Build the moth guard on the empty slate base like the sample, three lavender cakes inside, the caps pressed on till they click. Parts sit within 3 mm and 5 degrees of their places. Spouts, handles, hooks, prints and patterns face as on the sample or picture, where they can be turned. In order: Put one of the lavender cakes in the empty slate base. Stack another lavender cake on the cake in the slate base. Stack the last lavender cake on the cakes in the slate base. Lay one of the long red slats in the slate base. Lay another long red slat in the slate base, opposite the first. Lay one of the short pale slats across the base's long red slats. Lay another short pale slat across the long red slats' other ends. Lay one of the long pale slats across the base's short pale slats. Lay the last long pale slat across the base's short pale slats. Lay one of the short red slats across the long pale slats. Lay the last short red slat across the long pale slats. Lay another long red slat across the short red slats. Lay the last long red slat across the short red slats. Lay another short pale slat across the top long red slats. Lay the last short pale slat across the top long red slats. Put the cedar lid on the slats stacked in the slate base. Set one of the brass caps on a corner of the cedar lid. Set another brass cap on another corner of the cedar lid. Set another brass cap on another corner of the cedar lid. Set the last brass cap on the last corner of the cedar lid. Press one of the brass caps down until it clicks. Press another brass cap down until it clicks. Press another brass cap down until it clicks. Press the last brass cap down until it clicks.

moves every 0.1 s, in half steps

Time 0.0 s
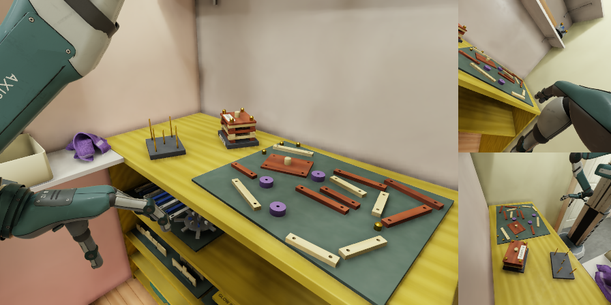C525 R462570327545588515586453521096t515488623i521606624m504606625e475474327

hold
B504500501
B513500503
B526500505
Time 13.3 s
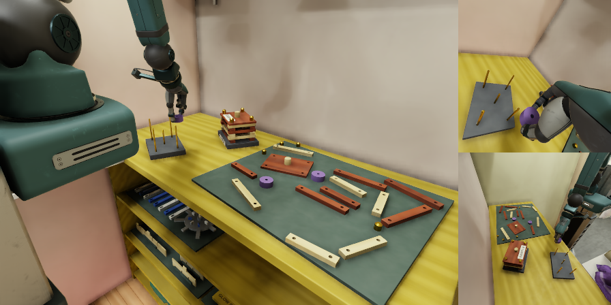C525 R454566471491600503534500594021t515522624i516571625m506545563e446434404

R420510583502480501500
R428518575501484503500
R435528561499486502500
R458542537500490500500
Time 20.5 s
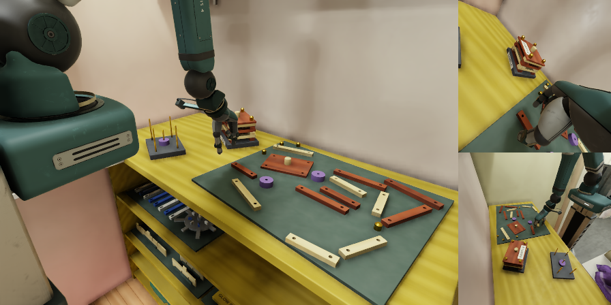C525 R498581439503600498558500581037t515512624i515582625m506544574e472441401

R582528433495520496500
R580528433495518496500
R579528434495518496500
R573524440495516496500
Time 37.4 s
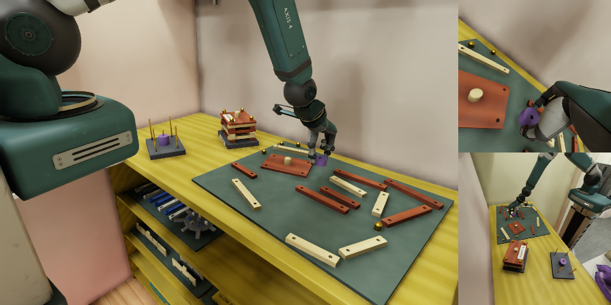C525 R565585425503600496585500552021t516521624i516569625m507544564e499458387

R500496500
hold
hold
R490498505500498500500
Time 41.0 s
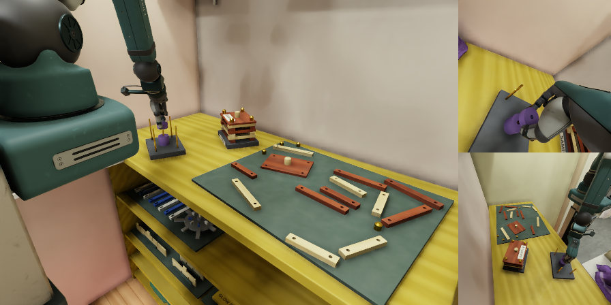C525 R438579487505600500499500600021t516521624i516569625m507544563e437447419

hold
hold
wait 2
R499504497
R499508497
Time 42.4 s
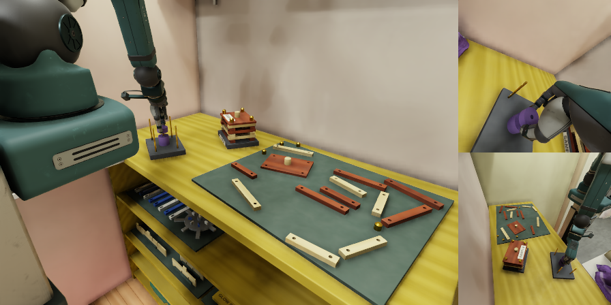C525 R438582487505600500499500600021t516521624i516569625m507545562e437449421

hold
hold
R500508500
R502518501
R502520501
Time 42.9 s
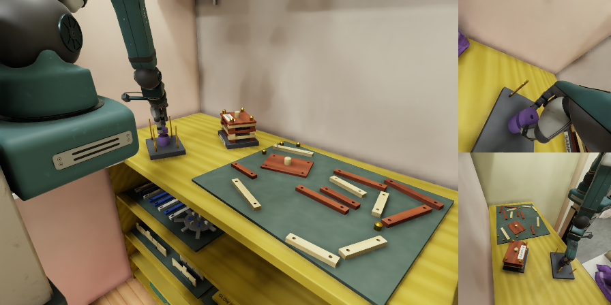C525 R438584487505600500499500600021t516521624i516569625m507545562e437451422

R502514501
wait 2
R500500500
hold
Rt500507499i500494499
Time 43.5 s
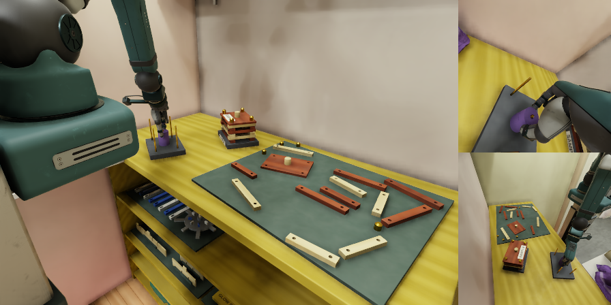C525 R438586487505600500499500600021t516521624i516569625m507545562e437452423

Rt500502500i500498500
Rt500499500i500501500
Rt500497500i501503500
Rt500495500i500505500
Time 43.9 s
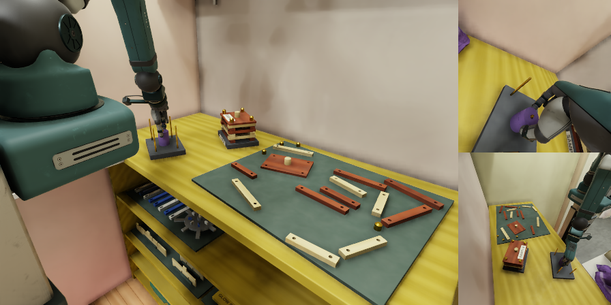C525 R438586487505600500499500600024t516519624i515571626m507545562e437452423

Rt499490500i500511500m500499505
Rt499494500i499509500m500498507
Ri500505500m500499509
hold
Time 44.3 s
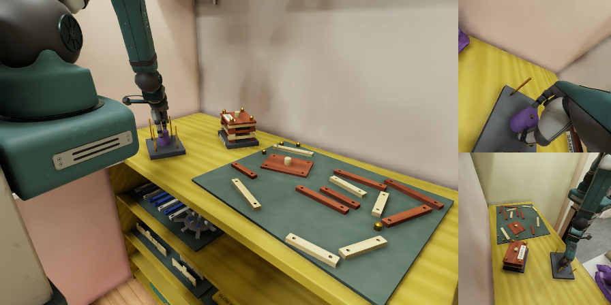C525 R438586487505600500499500600035t515512624i515581626m507543569e437452423

Rm500500505
hold
hold
R500496500t500501500
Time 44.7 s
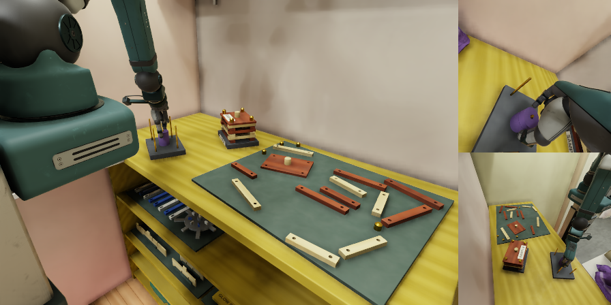C525 R438586487505600500499500600035t515512624i515581626m507543574e437452423

R500482500
R501464498
R501438498
R500422496
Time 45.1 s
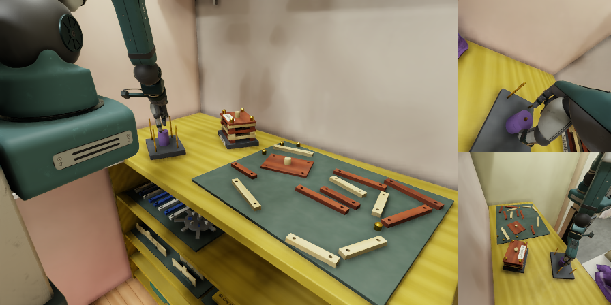C525 R438578487505600500499500600034t515513624i515581626m507543574e437447419

R494426483498492495500
R488444465496482488500t500497500i500503500
R482468452498474484500
R479490443497470481500
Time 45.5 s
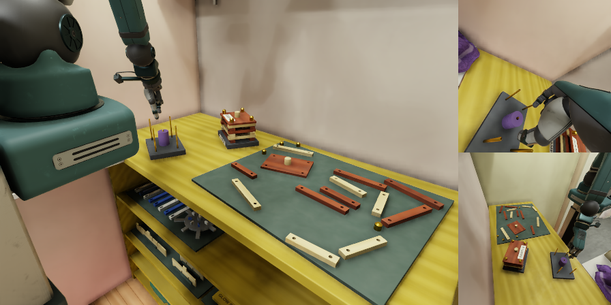C525 R436566480513599500487501599037t515511624i515582626m507543574e435436409

R478500440495468481500
R479502438495466481500
R479502438497466481500
R479502438497466481500
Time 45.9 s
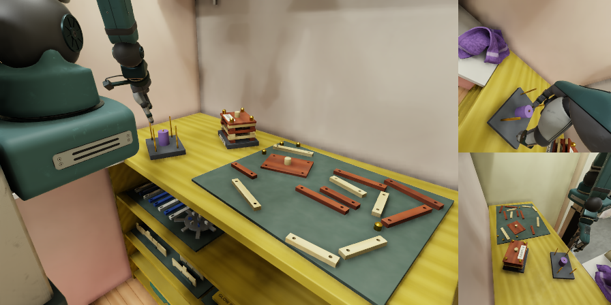C525 R433566467527596503464507593038t515510624i515583626m507543574e433432404

R478510440497466481500
R481524445498470484500
R488552465498480489500
R493578484
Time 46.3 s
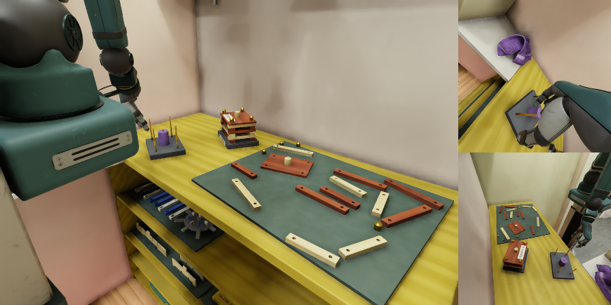C525 R430572456537593509446513583038t515510624i515583626m507543574e430433405

R497586497
R498576499500500500500
R500552500
R500532500
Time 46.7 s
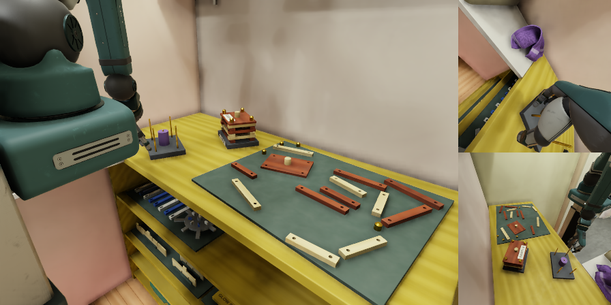C525 R430587456537592509446514583038t515510624i515583626m507543574e429446418

hold
R498504499
hold
hold
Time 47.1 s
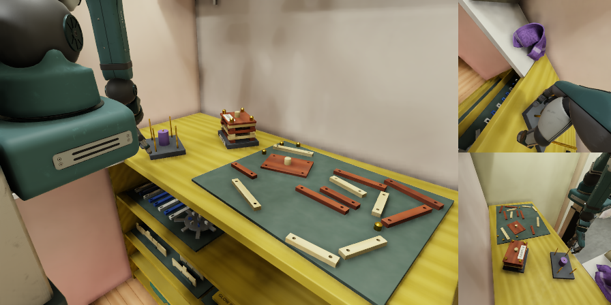C525 R429589456537593509446514583038t515510624i515583626m507543574e429448419

hold
R500512500
R500526500
R502536501
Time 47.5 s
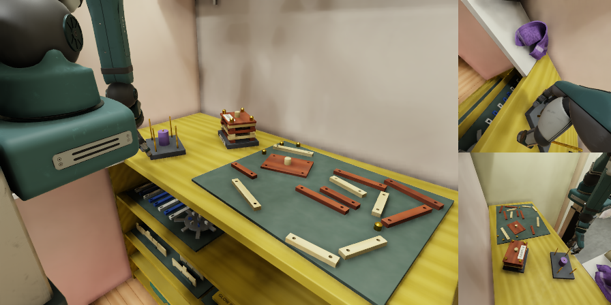C525 R429592456537593509446514583038t515510624i515583626m507543574e429450421

R504540501
R511528504500504500500
R521512506500506500500
R530504505500508500500
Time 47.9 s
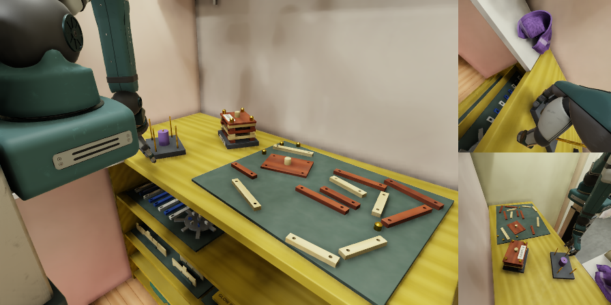C525 R432598457537593507448514584038t515510624i516584626m507543574e431456425

R533500502500508500500
R535500503500510500500
R535500503500510500500i499500499
R533500502500508500500
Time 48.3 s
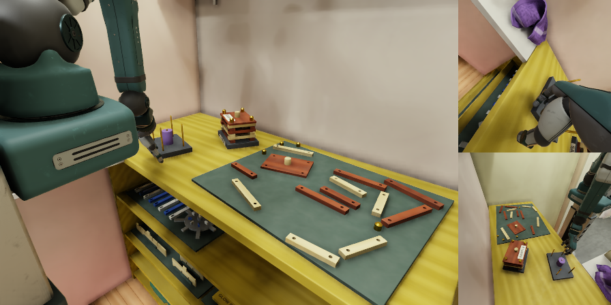C525 R438598457537593505453514587039t515510624i516584626m507543574e435456425

R531500503500508500500
R526500504500506500500i498499500
R520500504500504500500
R514500501i498499500
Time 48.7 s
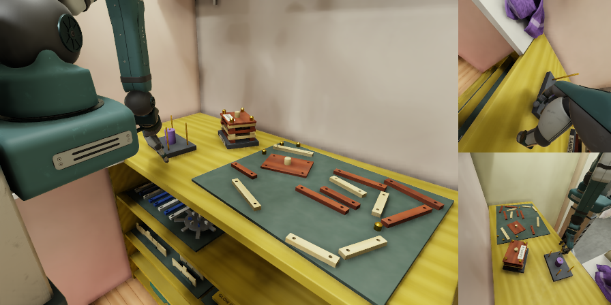C525 R443598458538593503457514589039t516510624i515583625m507543574e438456425

R508498501502502501500
hold
hold
hold
hold
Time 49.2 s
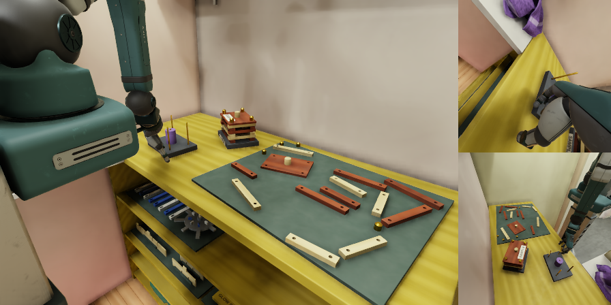C525 R444598458538593504458514590038t516510624i514583625m507543574e439456425

R492496493500498500500t499506500i500495500
R484486485500496500500t500511500i501495500
R485456488500496500500t500510500i501495500
R495428496t500503500i501495500
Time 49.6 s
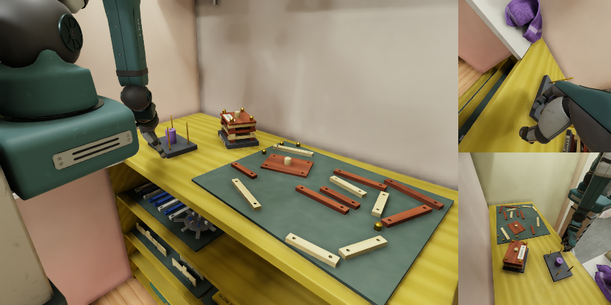C525 R441591456538593505456514589027t515519624i515578625m507543574e437452422

R500412500t500502500i500495500
R501410498
R503412499
R508418497499504502500t500503500i500497500
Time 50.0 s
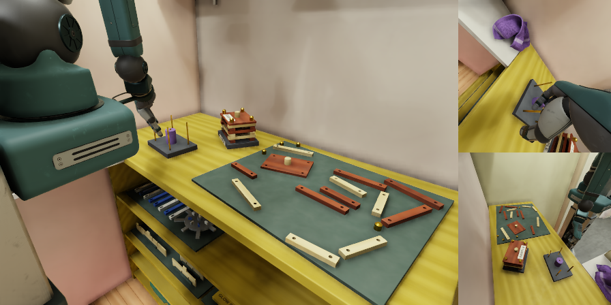C525 R442572456538593505456513589024t515520624i515573625m507543574e436435408

R525446491500516506500t500499500i500501500
R545478483498528510500t500504500i500497500
R556500483497534512500t500499500i500501500
R557510481499536513500
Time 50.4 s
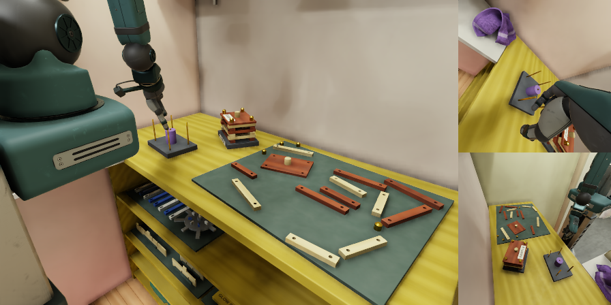C525 R450568453531595496474512596022t515521624i515572625m507543574e440430400

R558512478499536513500t500499500
R558510478500536511500
R558510478500536511500
R556512477500536511500
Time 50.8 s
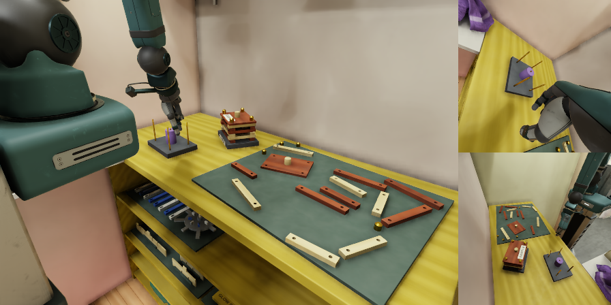C525 R461571448520597490499511599023t515520624i515573625m507543574e447431401

R556512477500536511500
R558512478502536511500
R558510478503536510500
R558510478503536510500
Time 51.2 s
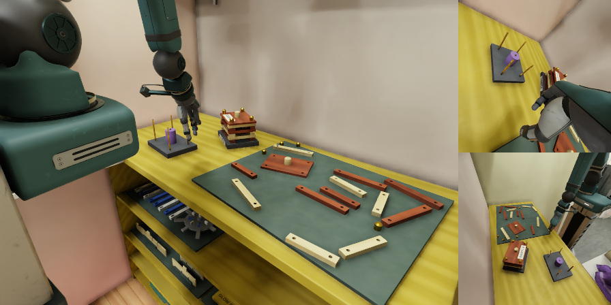C525 R472573444508599487525511596023t515520624i515573625m507543574e454433400

R557510475503536510500
R557512475503536510500
R557512475503536510500
R557512475503536510500
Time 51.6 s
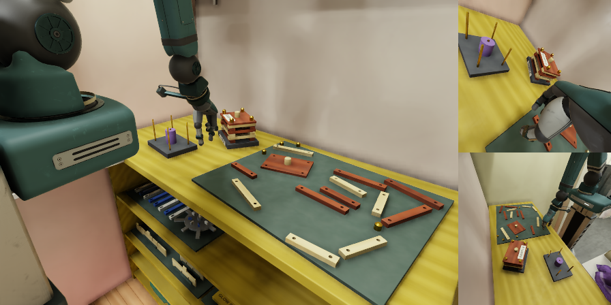C525 R484576440496599488549512586023t515520624i515573625m507543574e461435399

R557510475503536510500
R560510474503536508500
R558512473505534509500
R556512472505536509500
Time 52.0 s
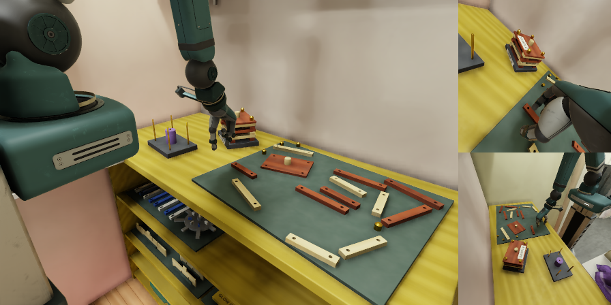C525 R495578435487599494569514571023t515520624i515573625m507543574e469437397

R558510473505536510500
R558512471505536510500
R558512471505536509500
R558512471505536509500
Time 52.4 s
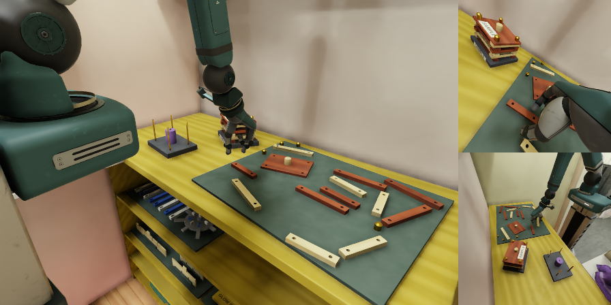C525 R507581430479598502584518551023t515520624i515573625m507543574e476440395

R558512471505536509500
R558512471506536507500
R561512470506536507500
R561514470506536507500
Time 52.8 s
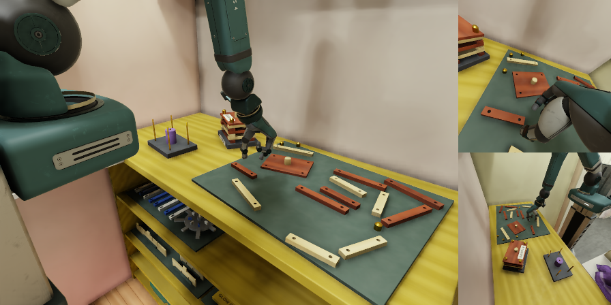C525 R519583426474596513594522527023t515520624i515573625m507543574e483443391

R559514469508536507500
R559514469508536507500
R562512468508534507500
R560514468508534507500
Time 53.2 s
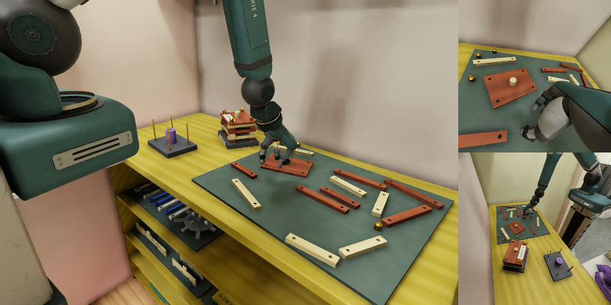C525 R530586421473593524596526506023t515520624i515573625m507543574e490447387

R561514466508536507500
R561514466508536507500
R559512469506532507500
R551510475507528505500
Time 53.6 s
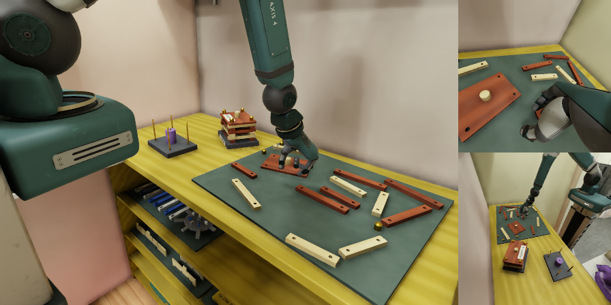C525 R544589415476590536593532481023t515520624i515573625m507543574e496452383

R536508480505520504500
R522506487504512501500
R511502494502506501500
hold
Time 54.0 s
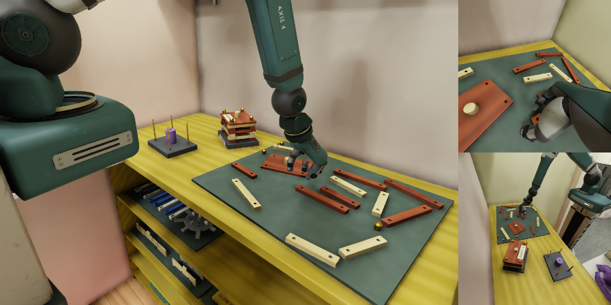C525 R548590413478589540590534474023t515520624i515573625m507543574e499454382

hold
R499500497
hold
hold
hold
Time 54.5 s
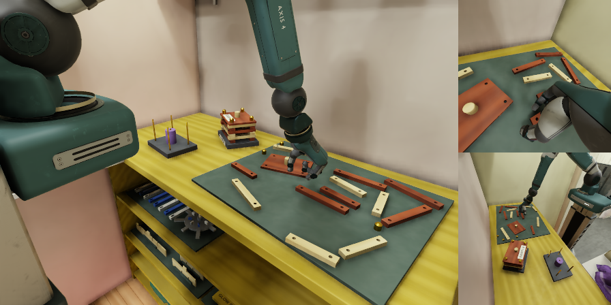C525 R548590413478589540590534474023t515520624i515573625m507543574e499454381

R500514500
R498528499
R488530491
R477522482500502500500
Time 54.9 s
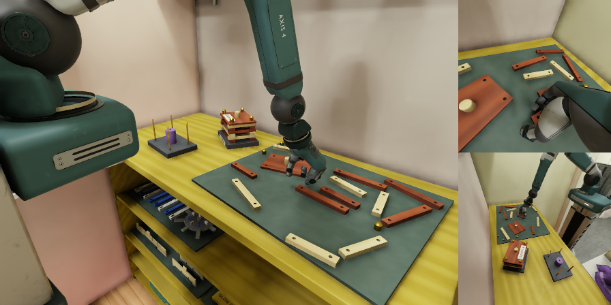C525 R547594412478589540590534474023t515520624i515573625m507543574e501457382

R464512471500504500500
R459504462500504500500
R457502455500506500500
R461502452500508500500
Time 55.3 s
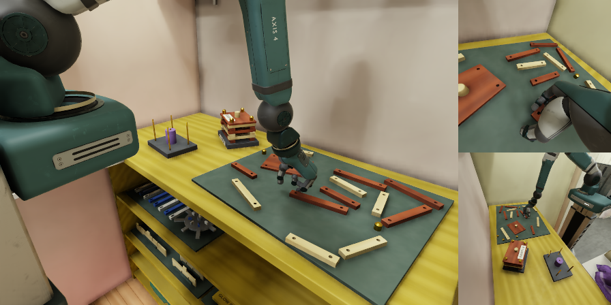C525 R540596405479589541590534471023t515520624i515573625m507543574e501455379

R467500448500510500500
R474500445500510500500
R481500443499512502500
R488500442499514502500
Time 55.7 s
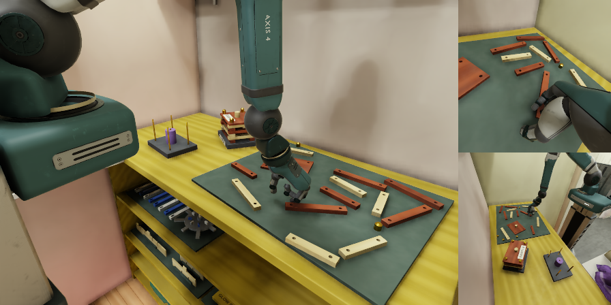C525 R534596393483589542587534464023t515520624i515573625m507543574e501454374

R494500440500516500500
R501500438500516500500
R509500439500516500500
R515500439500516500500
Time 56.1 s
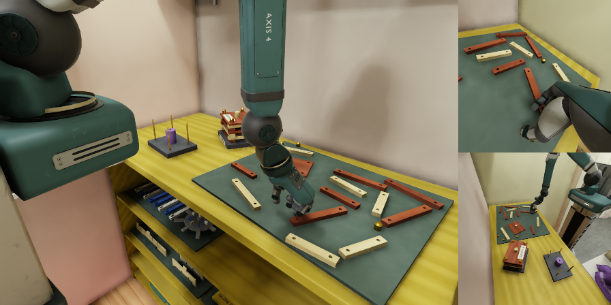C525 R534596381488589544582534454023t515520624i515573625m507543574e503453366

R521500442500516500500
R526500446500514500500
R528500455500512500500
R525500465500508500500
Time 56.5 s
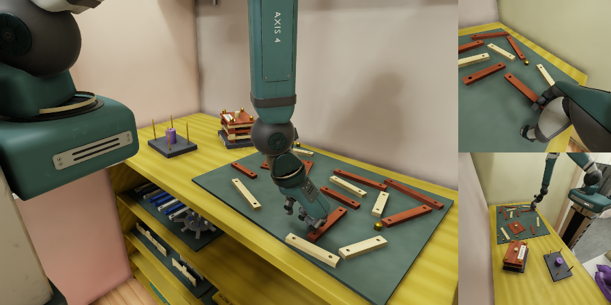C525 R540596371492589545577534446023t515520624i515573625m507543574e504453358

R512492479
R501482492
R503470493500500489500
R511466489500500478500
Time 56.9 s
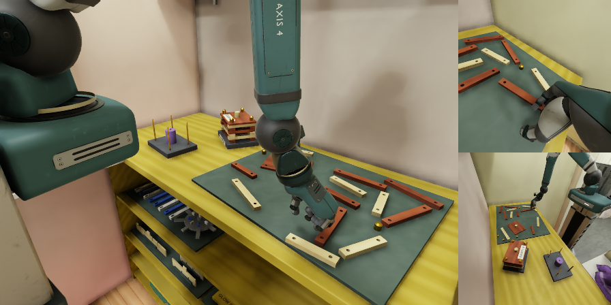C525 R542592368496589545577532444023t515520624i515573625m507543574e503451356

R517480485499500470500
R520498482499500465500
R520508482497502463500
R520508482497502463500
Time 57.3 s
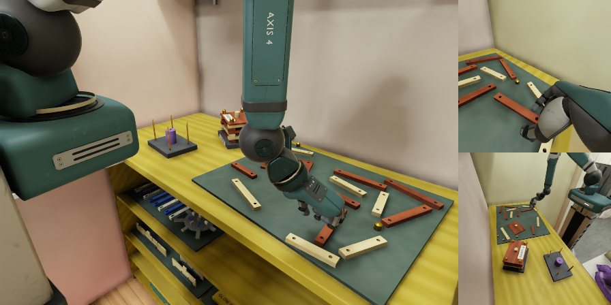C525 R547590364518588545582512444023t515520624i515573625m507543574e505454354

R514506486498502471500
R508504490498500482500
R504502495499500491500
hold
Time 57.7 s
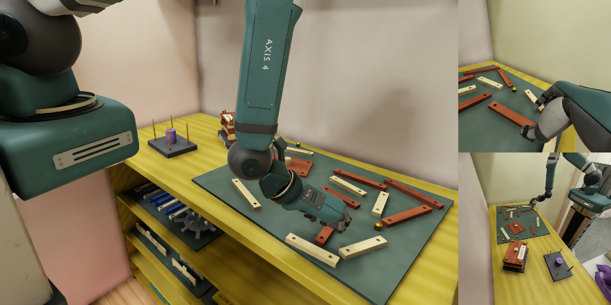C525 R549591362531585544582499443023t515520624i515573625m507543574e509460353

hold
hold
hold
R500512500
R500524500
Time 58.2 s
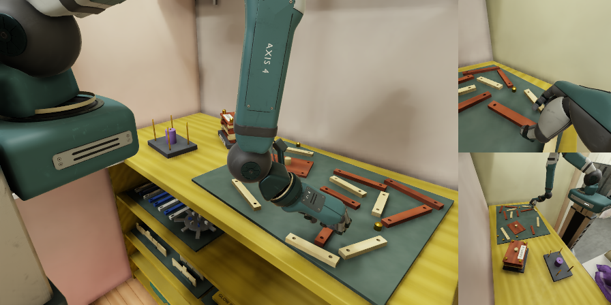C525 R550592362531584544582499443023t515520624i515573625m507543574e509461353

R501534498
R503534497t500505500i500496500
R506522491500502500500
R507508488t500505500
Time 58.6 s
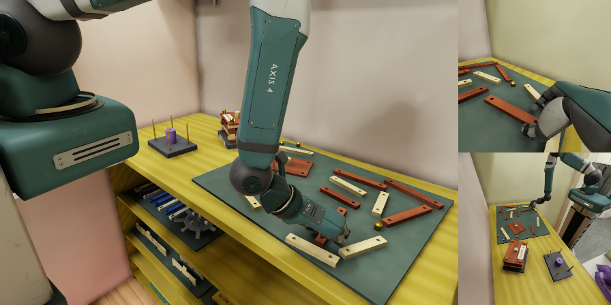C525 R551598361531585543582499443017t515524624i515570625m507543574e512467352

R506500491500502500500t500505500i500496500
Rt500504500i500496500
Rt500504500i500496500
Rt500504500i500496500
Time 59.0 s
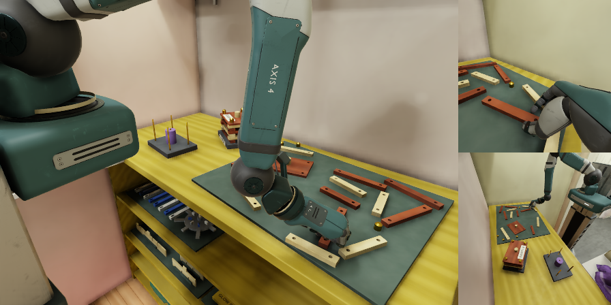C525 R551598360532585543582499442011t516529624i515566625m507543574e512468352

Rt500504500i500496500
Rt500504500i500496500
Rt499505500i500496500
Rt500502499i500498499
Rt500505498i501495498m500500499
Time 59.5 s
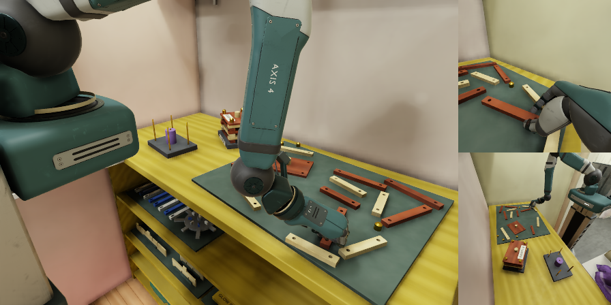C525 R551598360532585543582499442007t515532625i515563626m507543574e512467352

Rt501508497i501492497m500500497
R500498500i501493498
R500486500m500500497
R500470500m500500497
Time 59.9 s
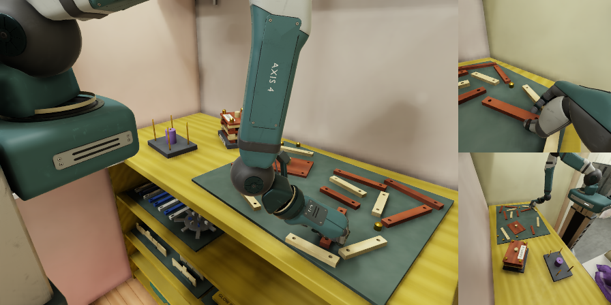C525 R551597360532585543582499442006t515533624i515563625m507543571e512466352

R498452499m500500497
R500442500m500500497
R500452500
R499468502i501493498m500500497
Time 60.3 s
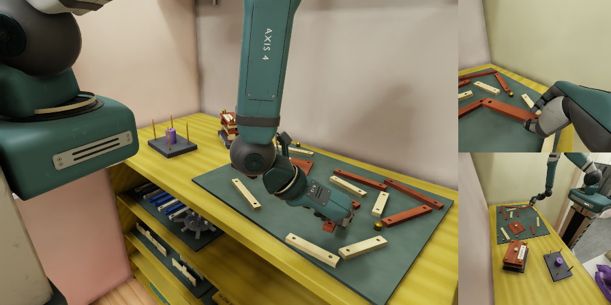C525 R551587360532585543581499442006t515533624i515563625m507543568e506456352

R499486502
hold
R500500500m500501497
hold
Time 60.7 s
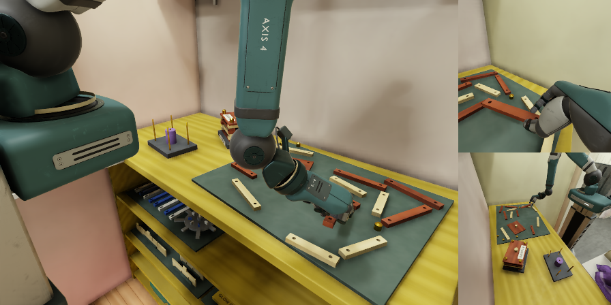C525 R551585360532585543582499442006t515533624i515563625m507544565e505454352

hold
R500510500
R500520500
R500532500
